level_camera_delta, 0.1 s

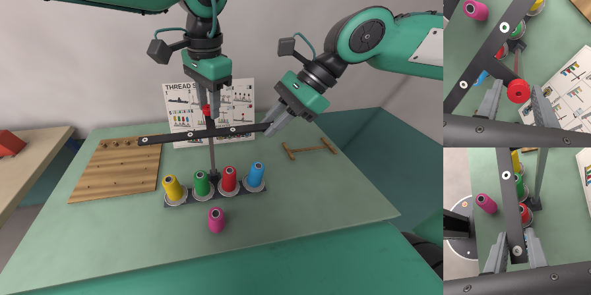R 113 238 282, -51 85 -8, -17 -1 99, 24. L -32 208 319, 0 100 1, -62 -1 79, 40. Base. Camera 1318, 0 74 67, 100 0 0

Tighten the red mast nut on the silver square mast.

R500500500 L500500500501445499500 B500500500
